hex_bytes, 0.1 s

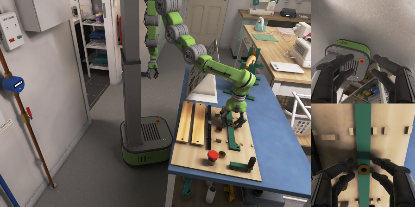R 402 685 839, -1 100 0, 98 1 -21, 38, tips 19 -27 147, 18 28 146, -18 27 146, -18 -27 147. L -2 970 1871, -1 98 -21, 91 10 40, 40, tips 18 28 147, 18 -27 147, -18 -27 147, -18 27 147. Base. Camera 1574, 2 56 83, 100 -3 0

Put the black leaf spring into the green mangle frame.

7FB7D0790800800800B22800800800800800800800800800800817805800800800800800800AEB800800800800800800800800800800800800800800800
